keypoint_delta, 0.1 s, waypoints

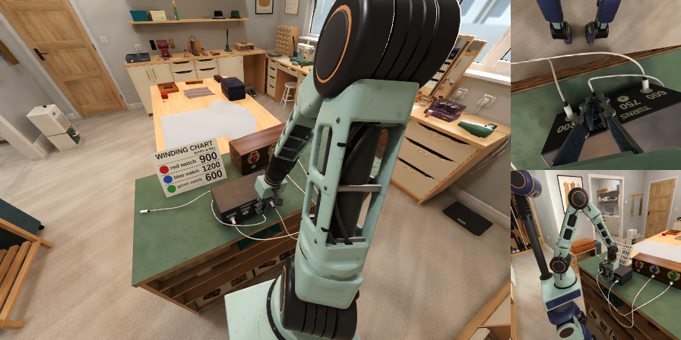R 24 607 393, -20 98 1, -88 -17 -45, 11. Camera 1558, 0 70 71, 100 0 0

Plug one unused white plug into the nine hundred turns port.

R501500500515503506485496491
